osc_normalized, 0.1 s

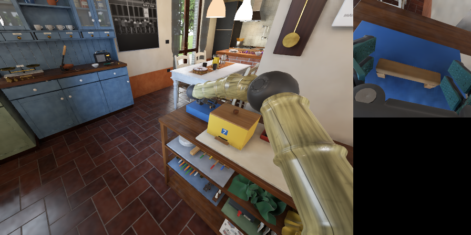R 1053 122 85, 73 -35 -59, -43 -90 0, 112. Base. Camera 134 31 542, 78 29 -55, 35 -94 0

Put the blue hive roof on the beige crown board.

[0.000, 0.000, 0.000, 0.000, 0.000, 0.000, -0.32, 0.000, 0.000, 0.000]
